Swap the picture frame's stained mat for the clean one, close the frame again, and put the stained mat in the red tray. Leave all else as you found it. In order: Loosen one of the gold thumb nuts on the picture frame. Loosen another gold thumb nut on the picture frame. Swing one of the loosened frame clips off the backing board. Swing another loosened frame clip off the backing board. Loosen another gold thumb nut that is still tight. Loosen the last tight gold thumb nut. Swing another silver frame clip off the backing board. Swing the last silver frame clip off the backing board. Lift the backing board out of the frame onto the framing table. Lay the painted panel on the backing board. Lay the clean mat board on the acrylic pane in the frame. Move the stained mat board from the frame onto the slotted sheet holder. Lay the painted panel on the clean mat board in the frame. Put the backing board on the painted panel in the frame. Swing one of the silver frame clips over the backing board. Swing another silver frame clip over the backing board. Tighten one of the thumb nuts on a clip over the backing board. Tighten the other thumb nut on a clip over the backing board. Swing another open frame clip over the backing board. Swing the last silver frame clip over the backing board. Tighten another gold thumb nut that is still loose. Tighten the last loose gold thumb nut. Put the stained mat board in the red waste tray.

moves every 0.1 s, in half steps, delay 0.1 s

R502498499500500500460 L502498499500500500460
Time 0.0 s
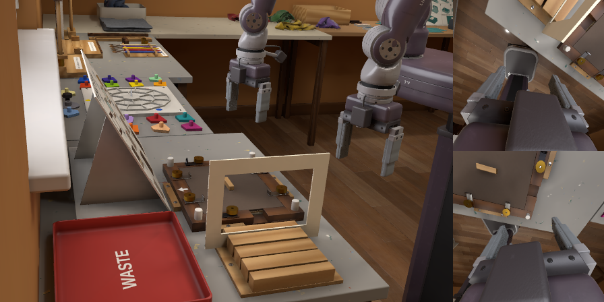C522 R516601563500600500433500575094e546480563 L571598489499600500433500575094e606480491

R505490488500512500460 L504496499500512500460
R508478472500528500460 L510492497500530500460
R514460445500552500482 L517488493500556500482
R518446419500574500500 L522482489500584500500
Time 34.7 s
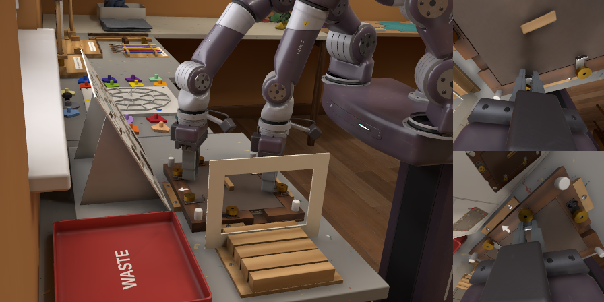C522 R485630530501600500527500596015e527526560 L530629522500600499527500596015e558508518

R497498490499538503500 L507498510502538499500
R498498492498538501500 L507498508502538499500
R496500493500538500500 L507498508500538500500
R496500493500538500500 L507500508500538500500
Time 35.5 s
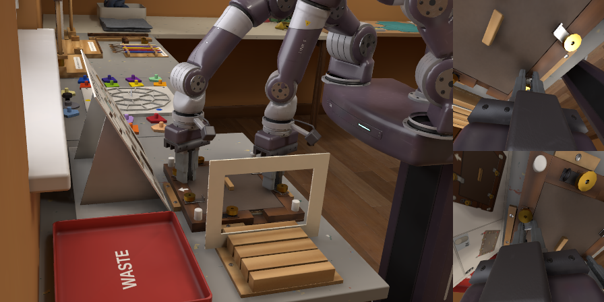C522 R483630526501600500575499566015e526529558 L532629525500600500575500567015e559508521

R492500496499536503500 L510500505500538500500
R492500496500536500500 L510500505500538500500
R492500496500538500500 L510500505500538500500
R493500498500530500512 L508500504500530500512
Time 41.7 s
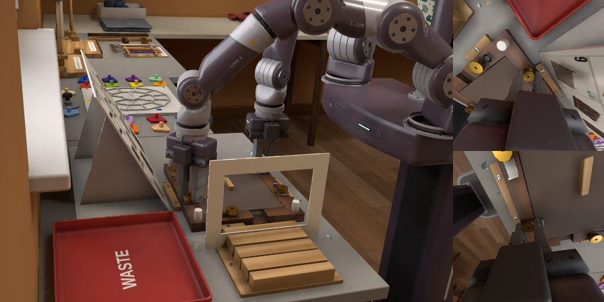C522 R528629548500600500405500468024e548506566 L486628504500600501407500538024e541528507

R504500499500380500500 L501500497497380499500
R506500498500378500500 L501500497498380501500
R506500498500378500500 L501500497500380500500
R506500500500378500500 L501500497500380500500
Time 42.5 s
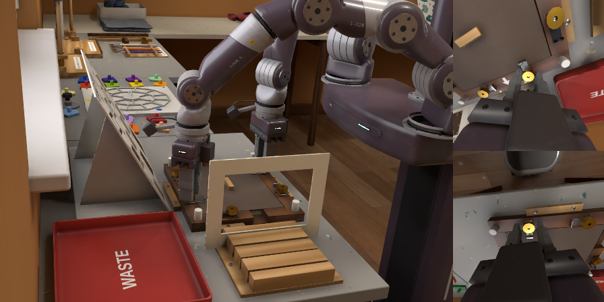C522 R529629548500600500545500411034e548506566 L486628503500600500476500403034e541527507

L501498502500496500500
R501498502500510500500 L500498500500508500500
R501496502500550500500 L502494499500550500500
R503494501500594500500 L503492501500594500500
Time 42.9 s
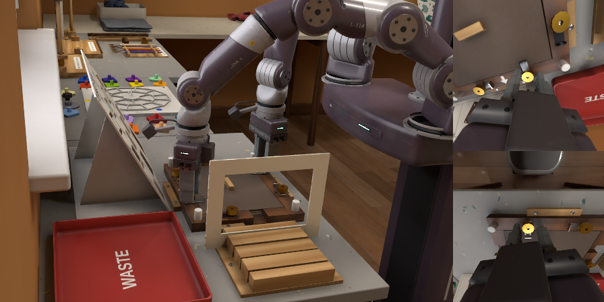C522 R529629547500600500543500410034e548506566 L486628503500600501474501403034e541528507

R502492499500616500500 L503490501500616500500
R502492499500620500500 L500492500500620500500
R500494500500620500500 L500494500500620500500
R501498502500620500500 L503498501502620499500
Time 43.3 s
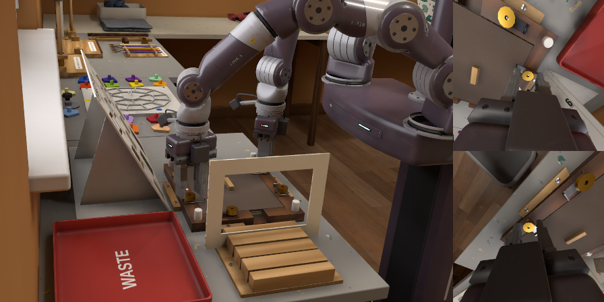C522 R529627547500600500462500407034e549505566 L486626503500600500411500454034e542527507

R503500501500620500500 L503498501502620499500
R503500501500620500500 L502498499502620499500
R502498499500620500500 L502498499501620502500
R502498499500620500500 L503498501501620502500
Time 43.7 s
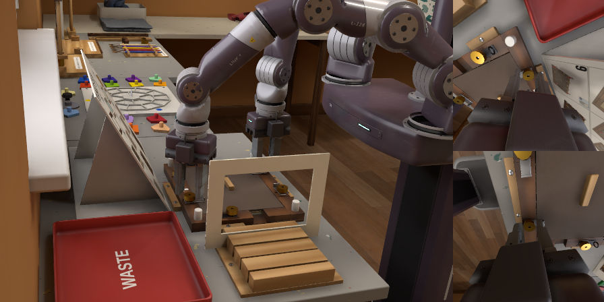C522 R529627548500600500404500471034e548505566 L486626503500600500408500540034e541527507

R503498501500620500500 L503498501500620500500
R503498501500620500500 L503500501502620499500
R500500500500620500500 L500500500502620499500
R500500500500620500500 L502498499500620500500
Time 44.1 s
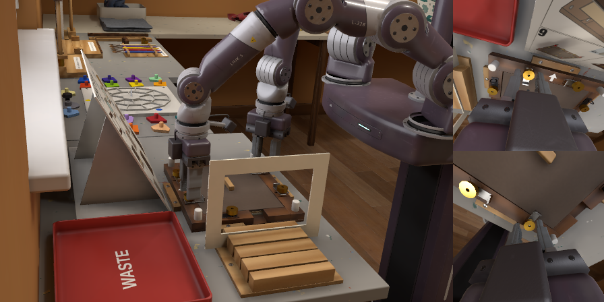C522 R529627548500600500417500555034e549505566 L486627503500600501473499596034e542527507

R503498501500620500500 L502498499500620500500
R503498501500622500500 L503498501500622500500
R503498501500620500500 L503498501500620500500
R502498499500620500500 L503498501500620500500
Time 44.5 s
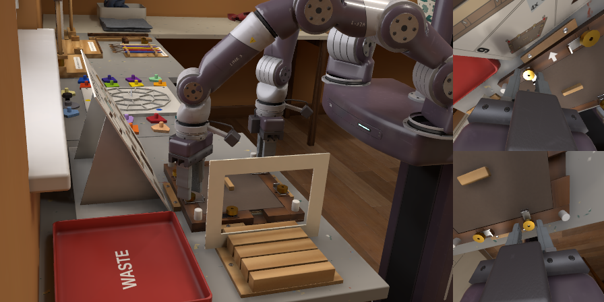C522 R529627548500600500491500600034e548505566 L486626503500600500558500582034e542527507

R502498499500620500500 L501498502500620500500
R500500500500620500500 L500498500500620500500
R501502502498620501500 L502500499502620499500
R503502501498620501500 L502502499502620499500
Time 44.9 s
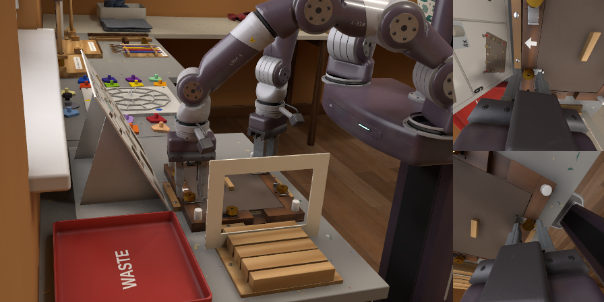C522 R529627547500600500571500570034e548505566 L486626503500600500600500507034e542527507

R503504501500620500500 L503504501501620502500
R502504499500620500500 L503504501501620502500
R502502499500620500500 L503502501500620500500
R503502501500612500500 L502502499500612500500
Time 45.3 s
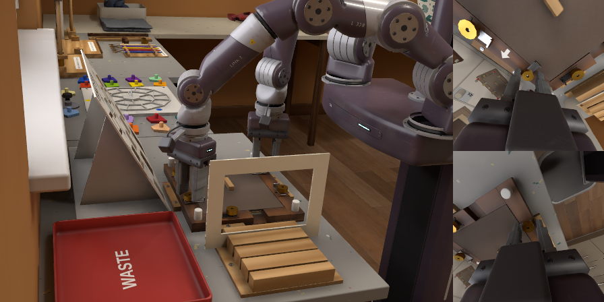C522 R529628547500600499599500489034e548506566 L486628503500600500568500427034e541527507

R501500502500570500500 L500500500502570499500
R500500500501526502500 L502500499500526500500
R502498499 L503498501
R503498501500500500500 L503498501501500502500
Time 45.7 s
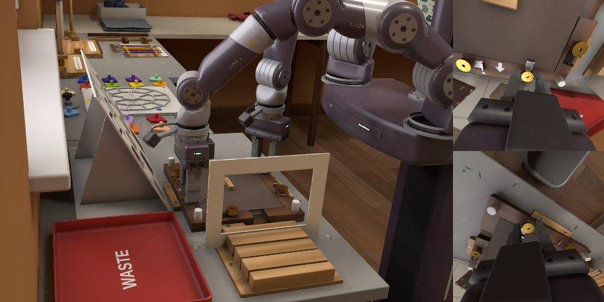C522 R529629547500600500586500449034e548506565 L486628503500600500532500405034e541528507

hold
hold
R502498499500500500466 L501498502500500500466
hold
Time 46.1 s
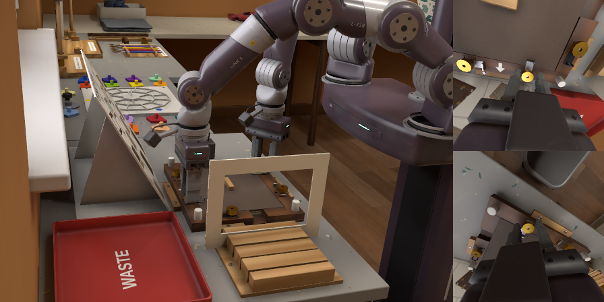C522 R529629548500600500586500449034e548506566 L486628503499600500532500405031e541528507

hold
hold
R504500501500492500500 L504498499500492500500
R504500501500450500500 L504498499500450500500
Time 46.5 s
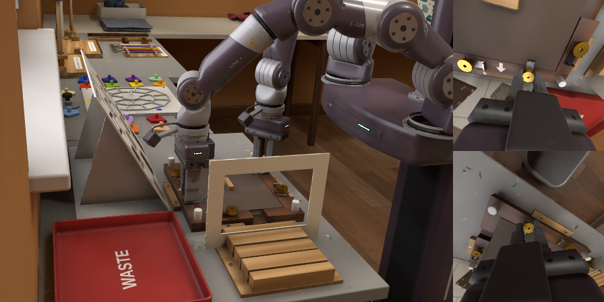C522 R528629548500600500586500449022e548506566 L486628504500600500532500405024e541528507

R504500501500406500500 L504498499500406500500
R504500501500384500500 L504498499500384500500
R504500501500378500500 L504498499499378498500
R504500501500378500500 L504498499497378499500
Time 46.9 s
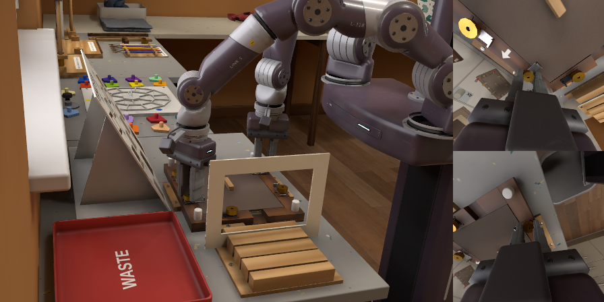C522 R528629548500600500599500514022e548506566 L486628504500600500584500446024e541528507

R504500501500378500500 L504498499497380499500
R504500501500378500500 L504498499499380498500
R504500501500378500500 L504498499500380500500
R504500501500378500500 L502498499499380498500
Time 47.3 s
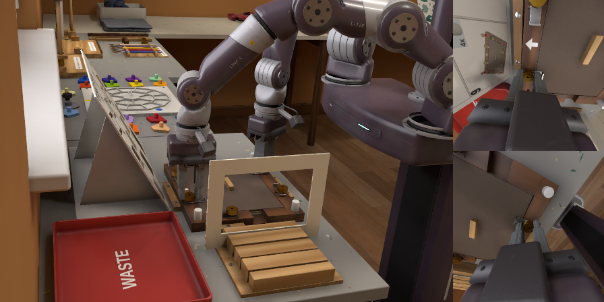C522 R528629548500600500552500585022e548506566 L486628504500600500595500532024e541528507

R504500501500378500500 L502498499499380498500
R504500501500378500500 L502498499498380501500
R504500501500378500500 L502498499498380501500
R504500501500378500500 L502498499498380501500
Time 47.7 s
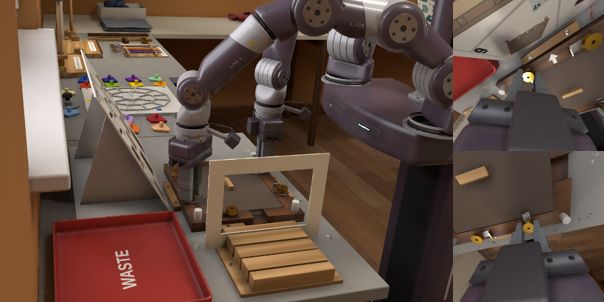C522 R528629548500600500467500594022e548506566 L486628504500600500536500593024e541528507

R504500501500378500500 L501498497498378501500
R504500501500378500500 L501498497498380501500
R504500501500378500500 L501498497498380501500
R504500501500378500500 L501498497497380499500
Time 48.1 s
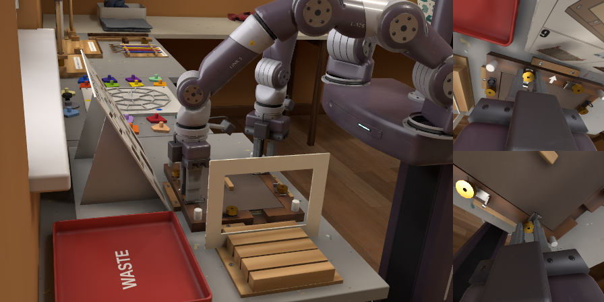C522 R528629548500600500406500534022e548506566 L486628504500600501450499587024e541528507

R504500501500378500500 L501498497497380499500
R504500501500378500500 L501498497498380501500
R504500501500378500500 L501498497498380501500
R504500501500378500500 L503498497498380501500
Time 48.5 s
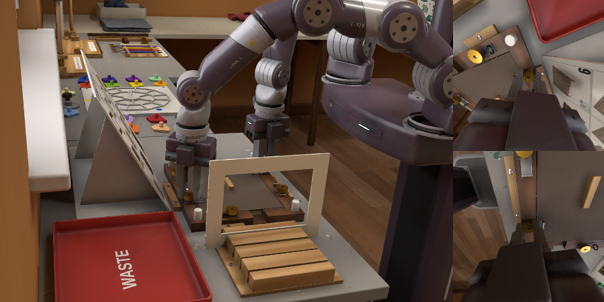C522 R528629548500600500414500448022e548506566 L486628504500600501401500516024e541528507

R504500501500378500500 L503498497497380499500
R504500501500378500500 L503498497497380499500
R504500501500378500500 L503498497497380499500
R504500501500380500500 L503498497498380501500
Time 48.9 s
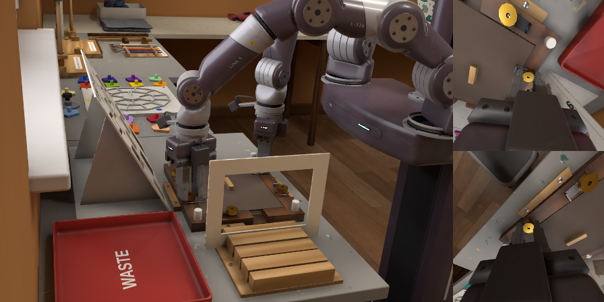C522 R528629548500600500486500401022e548506566 L486628504500600500425500434024e541528507

R504500501500386500511 L503498497498388501510
R504500501500426500500 L503498497498428501500
L502498499
L501498502500496500500
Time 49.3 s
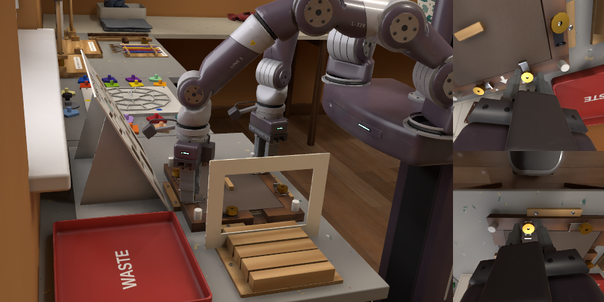C522 R529629547500600500549500413033e548506566 L487628503500600500480500402034e542528507

R500498500500508500500 L501498502500508500500
R500496500500550500500 L503494501500550500500
R502492499500594500500 L503492501500594500500
R503490501500616500500 L503492501500616500500
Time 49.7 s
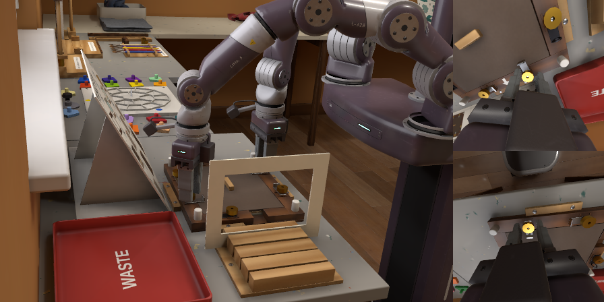C522 R529628547500600500527500404033e548506566 L486627503500600500458500409034e542528507

R503492501501620502500 L500492500500620500500
R503496501501620502500 L500494500502620499500
R503498501500620500500 L502496499502620499500
R500498500500620500500 L503498501502620499500
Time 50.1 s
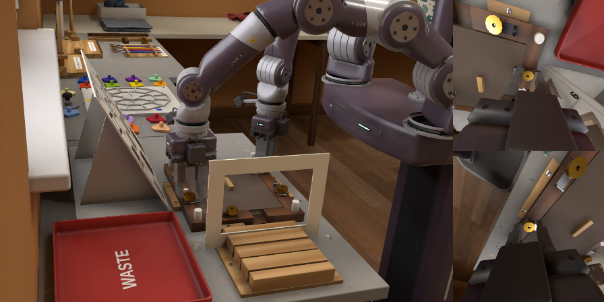C522 R529627548500600500443500418033e549505566 L486626503500600500403500475034e542527507

R500498500500620500500 L503498501500620500500
R503498501500620500500 L503498501501622502500
R503498501500620500500 L503498501502620499500
R503498501500620500500 L502498499502620499500
